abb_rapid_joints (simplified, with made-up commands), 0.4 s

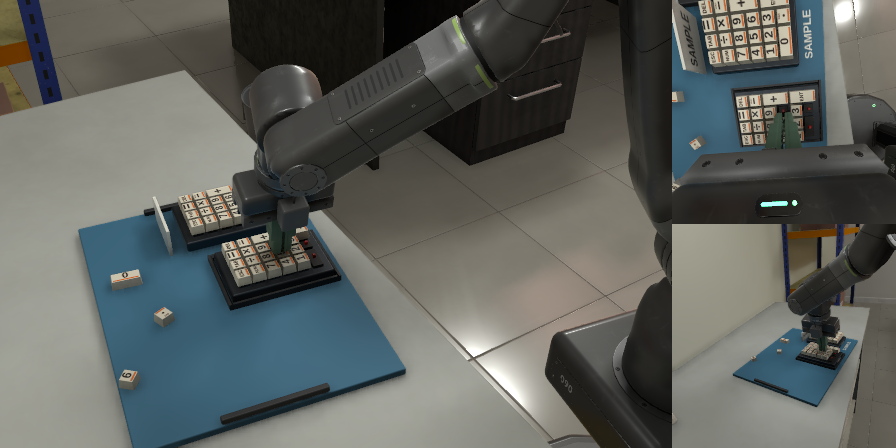R joints 20 33 91 -18 52 80, 487 -279 57, 1 -26 -96, -100 -2 0, 2. Torso joints 329. Base. Camera 697 492 685, -28 -75 -60, -94 35 -1
MoveAbsJ [19.9,33.1,90.6,-18.1,52.1,79.6], v10, fine, tool0;
g_MoveTo 2.3;
Set_torso [329.4];
Set_base [0.0,0.0,0.0];

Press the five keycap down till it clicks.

MoveAbsJ [19.9,32.7,90.4,-17.8,53.0,79.6], v10, fine, tool0;
g_MoveTo 6.2;
Set_torso [328.2];
Set_base [0.1,0.0,0.0];
